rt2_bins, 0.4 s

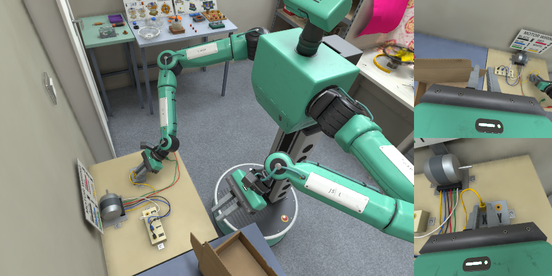R 711 -97 50, 77 3 -64, 3 -100 0, 16. L 558 341 382, 77 0 -64, 1 -100 1, 17. Base. Camera 750 586 1034, -32 -58 -75, -90 43 5

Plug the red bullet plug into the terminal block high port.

0 99 121 160 128 128 128 218 124 87 123 109 143 148 216 128 128 128
